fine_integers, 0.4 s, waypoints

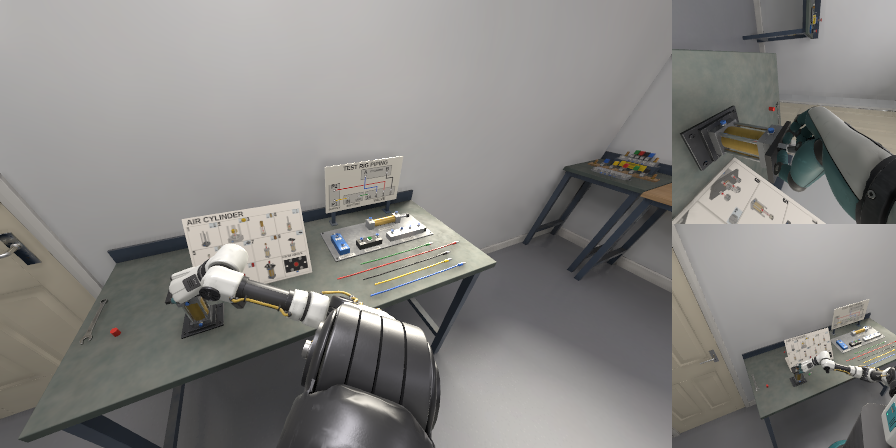R 537 -388 1024, 59 -40 -70, 56 83 0, 4, tips 17 33 108, 18 59 108, 6 45 63, -10 43 56, -22 42 51. Base. Head -74 35. Camera 15 -90 1564, 22 -79 -57, -96 -27 0
53668,-38791,102425,6907,22661,-2898,352,1681,3315,10773,1830,5868,10811,645,4466,6259,-1038,4299,5571,-2184,4197,5071,0,0,0,-13001,6077

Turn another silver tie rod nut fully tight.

53676,-38747,102416,6919,22671,-2899,981,1686,2922,10660,1737,6389,10786,645,4439,7012,-1035,4174,6107,-2191,4078,5488,-19,-18,1,-12986,6083
